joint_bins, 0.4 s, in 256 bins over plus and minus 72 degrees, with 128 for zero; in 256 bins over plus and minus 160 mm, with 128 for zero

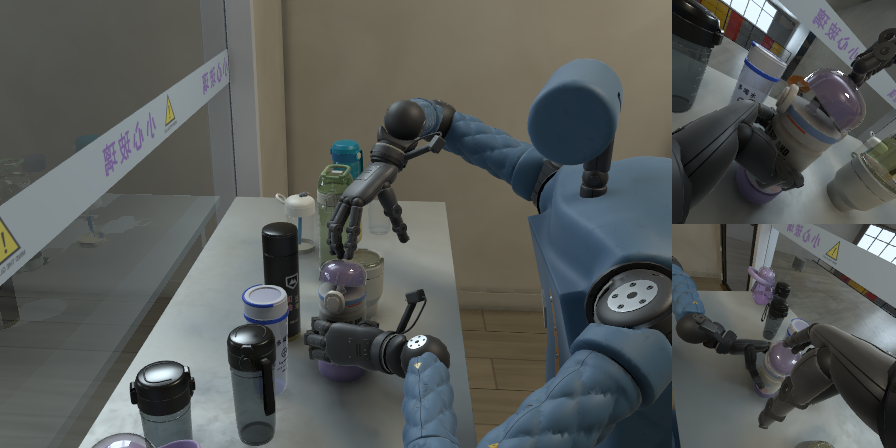R joints 120 47 -78 125 93 -67 52, 469 -69 228, -15 20 -97, 81 59 0, 96, tips 17 -13 122, 29 106 123, 6 107 125, -18 107 121. L joints 75 40 -86 130 -5 -50 150, 519 -29 87, 16 -93 -34, -99 -17 0, 71, tips 16 -4 124, 28 -90 125, 6 -92 124, -17 -91 121. Torso joints 171. Camera 427 1038 727, 9 -92 -39, -100 -9 -1

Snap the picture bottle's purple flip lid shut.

125 126 125 129 122 130 131 255 128 128 128 128 128 128 128 128 128 128 128 128 128 128 128 128 128 128 128 148 128 128 128 128 128 128 128 128 128 128 128 128 128
